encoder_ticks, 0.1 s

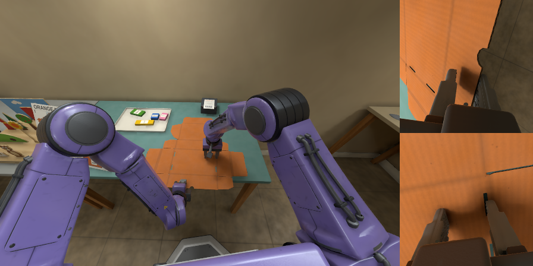R joints 124 -13 8 86 12 -43 34, 538 -121 15, 1 0 -100, -16 -99 0, 51. L joints 121 -8 36 132 -124 -75 85, 390 38 16, 70 -11 -71, -70 11 -71, 27. Torso joints 681. Base. Camera 128 -9 638, 69 -8 -72, -12 -99 0
3464,1900,2137,3029,2188,1561,2439,51,3426,1959,2461,3555,632,1197,3017,27,681,0,0,2048

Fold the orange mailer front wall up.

3453,1899,2136,3025,2186,1565,2436,51,3471,1986,2477,3565,640,1238,2971,14,681,0,0,2048
